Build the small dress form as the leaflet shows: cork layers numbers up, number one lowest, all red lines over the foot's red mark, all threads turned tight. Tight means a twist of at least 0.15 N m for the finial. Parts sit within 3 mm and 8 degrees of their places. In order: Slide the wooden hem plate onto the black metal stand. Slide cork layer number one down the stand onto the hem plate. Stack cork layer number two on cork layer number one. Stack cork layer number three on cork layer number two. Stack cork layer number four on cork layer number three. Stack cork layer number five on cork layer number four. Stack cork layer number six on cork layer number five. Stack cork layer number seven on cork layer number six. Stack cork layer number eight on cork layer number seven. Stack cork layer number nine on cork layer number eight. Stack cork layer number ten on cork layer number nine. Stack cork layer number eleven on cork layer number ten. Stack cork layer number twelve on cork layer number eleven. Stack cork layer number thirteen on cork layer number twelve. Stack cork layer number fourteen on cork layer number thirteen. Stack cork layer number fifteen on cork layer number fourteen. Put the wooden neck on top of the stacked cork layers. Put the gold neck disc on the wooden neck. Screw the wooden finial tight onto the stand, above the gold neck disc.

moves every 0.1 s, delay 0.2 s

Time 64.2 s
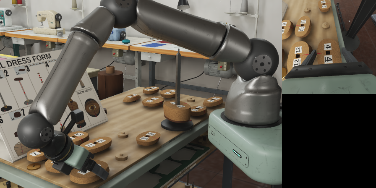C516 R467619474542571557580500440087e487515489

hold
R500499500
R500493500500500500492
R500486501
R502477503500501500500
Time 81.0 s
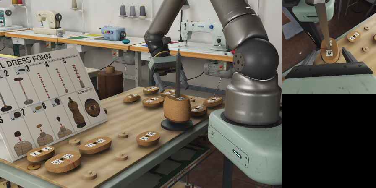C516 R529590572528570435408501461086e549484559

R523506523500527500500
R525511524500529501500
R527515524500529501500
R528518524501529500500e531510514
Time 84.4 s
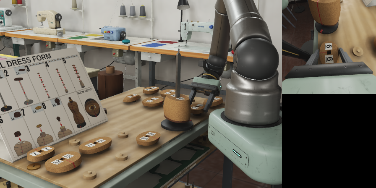C516 R552616596458571443420500560067e576500578

R492442492498486501500e491471477
R490440491498483501500
R490440491498482501500
R489441490498482501500
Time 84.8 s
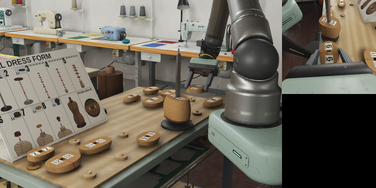C516 R550594594465570438413500549067e574487568

R489442489498481500500
R487443486498480500500
R485445483497480500504
R483450478498479500500e492485477
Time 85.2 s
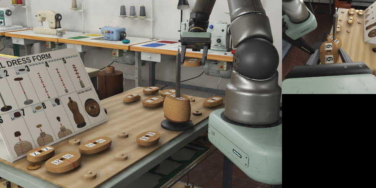C516 R546568590483569429403500523066e568477557

R480458473499478500500
R480473469500478500500
R480490468501479501500
R485506472502481501500
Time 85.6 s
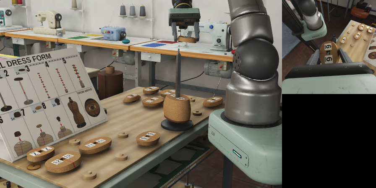C516 R538546580506568427400500492066e564470546

R490515478502484501500
R494516486502490501500
R497512492502494501500
R499506497
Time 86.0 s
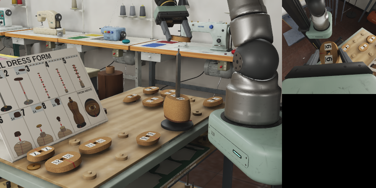C516 R532547568526570433407500463066e560466538

hold
hold
hold
hold
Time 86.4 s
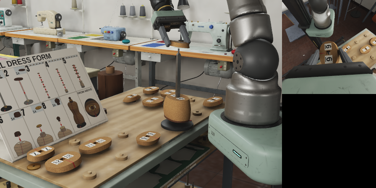C516 R531550566529571436409500458066e559466537

R500502499500500497500
R501503499501500495500
R501504499503500494500
R501504498503500494500
R500507498502500495500
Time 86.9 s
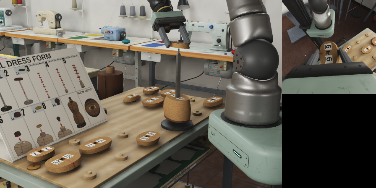C516 R531551565532570436409504458066e558466538

R500511499501500496500
R501514500501500498500
R500516500
R500519500
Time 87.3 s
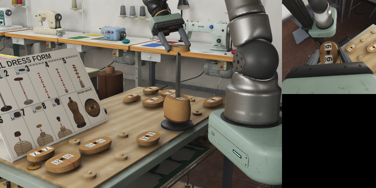C516 R531554565537570439410512459066e556467538

R500523500
R500532500
R500539500e494514521
R500543500e494517523
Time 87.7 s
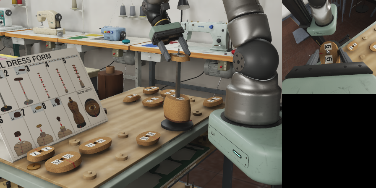C516 R532562565538570439410513459066e555469542

R500543500
R500539500
R500534500
R500526500
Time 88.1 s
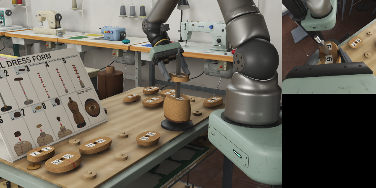C516 R532581564538569439410513459066e551476551

R500519500
R500511500
R500506500
R500504500
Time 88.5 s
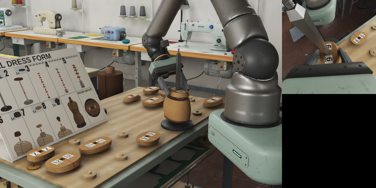C516 R532593565538570439410513459066e548482557

R500504500501500499513
R500504500501500499500
hold
hold
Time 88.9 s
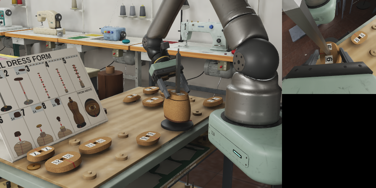C516 R532594565537570439410512459079e548483558

hold
hold
R498494504
R496489509
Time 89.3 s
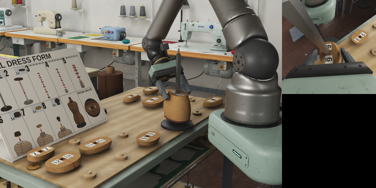C516 R532595564538570439410513459079e547483558

R494486513
R491485515500499500500
R484487510500494500500
R476491501499488501500e488504499
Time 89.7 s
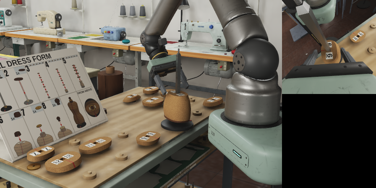C516 R529590569538570439410513459079e547483557

R467496490499482501500e481505496
R462499481499478501500
R459502475499476501500
R459503472499475501497
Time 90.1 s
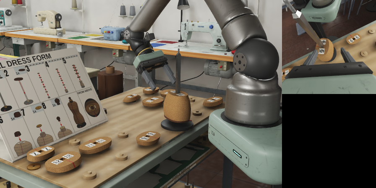C516 R518586567549570448420511440079e542484556

R459504472499475501500
R459506471499476501497
R459507470499476501500e469513485
R459507469499476501497e469515484
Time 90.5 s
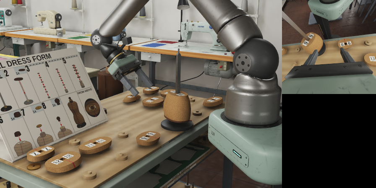C516 R500588555564570468448509415075e528487549

R459508470499476501500e468516481
R459509469499476501500e467518478
R459509469498476500500
R459509469498476500497
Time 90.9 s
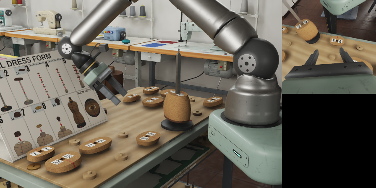C516 R482591542571570492482507402072e514494542

R458510469499477500500
R458510468499477500500
R458510468498476500500
R458510469498476500500e476527468
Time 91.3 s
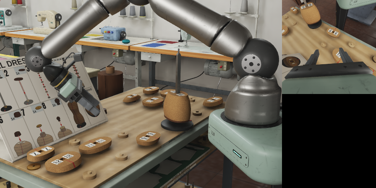C516 R463595527570570516518505402069e499503530

R458510469499476500500e478529466
R457510469499477500500e480530462
R457510468499477500500e483531460
R459510470499477500500
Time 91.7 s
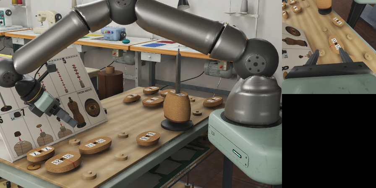C516 R445599513560570538552502415069e488516515

R465510475499481500500
R472510480500485500500
R482510488500490500500
R490508494500494500500
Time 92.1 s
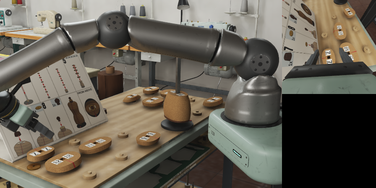C516 R428604500546571553575500434069e482530497

R496504499
hold
hold
hold
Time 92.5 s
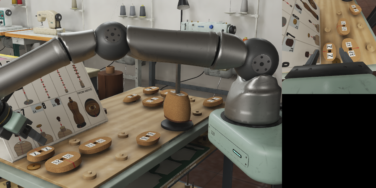C516 R425606497542570557580500440069e481536491

hold
R502504503
R504510506
R506517509
R507522509
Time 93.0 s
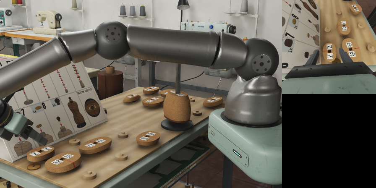C516 R425608498542571557580500440069e481536491

R506522507
R503518503
R500512501
R500508500
